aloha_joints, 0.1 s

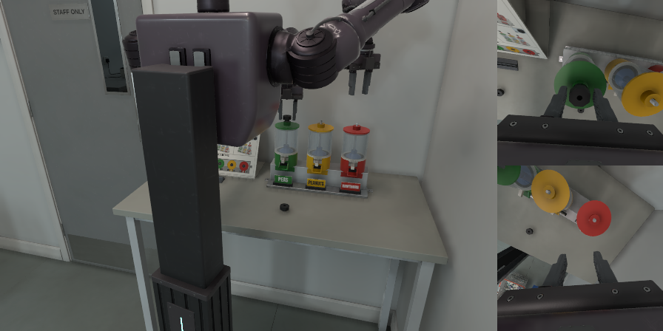R joints 125 34 -123 80 -83 30 84, 560 -252 1259, 0 1 -100, 71 -70 -1, 43. L joints 102 1 -111 59 -78 21 163, 573 5 1140, 0 0 -100, 24 -97 0, 42. Torso joints 913. Base. Camera -650 -433 1491, 82 41 -39, 44 -90 -2
[1.783, 0.010, -1.939, 1.038, -1.361, 0.362, 2.840, 0.38, 2.184, 0.586, -2.155, 1.394, -1.449, 0.532, 1.474, 0.39, 0.913, 0.000, 0.000, 0.000]

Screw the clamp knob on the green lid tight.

[1.783, 0.013, -1.933, 1.046, -1.364, 0.355, 2.858, 0.01, 2.185, 0.586, -2.155, 1.396, -1.449, 0.531, 1.475, 0.39, 0.913, 0.000, 0.000, 0.000]
